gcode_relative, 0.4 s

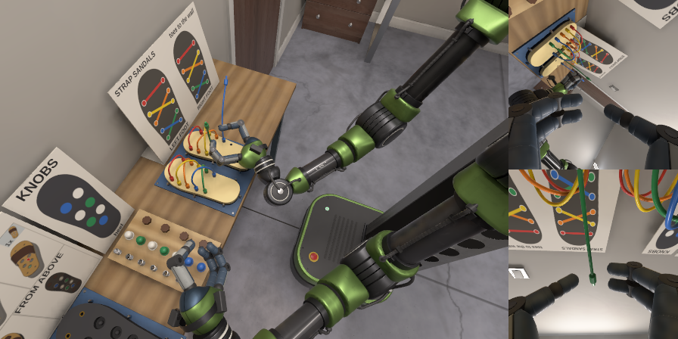R 606 131 999, 96 4 29, 0 99 -14, 36, tips 0 -27 129, 12 26 130, -12 26 131. L 493 417 1065, 55 -83 -13, 51 21 83, 27, tips 0 22 129, 12 -22 130, -12 -21 130. Base. Camera 359 503 1586, 16 -46 -87, -93 -37 3

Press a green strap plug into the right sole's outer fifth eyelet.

T1 G91 G1 X23.4 Y-0.6 Z7.0 A0.0 B0.0 C-0.5 S20.9
T1 M100 (thumb) 0.0 5.0 0.0
T1 M100 (index) 0.0 -4.8 -0.1
T1 M100 (middle) 0.0 -4.8 -0.1
T2 G91 G1 X0.0 Y0.0 Z0.0 A0.0 B0.0 C0.0 S26.7
